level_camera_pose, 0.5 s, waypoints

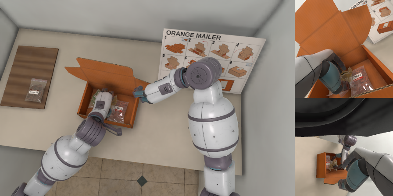R 9 757 285, -29 84 46, -86 -1 -52, 43, tips 21 26 153, 30 90 155, 5 89 155. L -180 956 280, -2 98 22, -5 21 -98, 42, tips 21 -27 153, 30 -90 155, 6 -88 154. Base. Camera 1895, 0 95 31, 100 0 0
R502689321471584546414499448043t500500500i500500500m500500500 L455739320498598522495521402042t500500500i500500500m500500500 B500500500

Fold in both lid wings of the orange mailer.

L455731319498598522495521402044t500501499i500499500m500497500
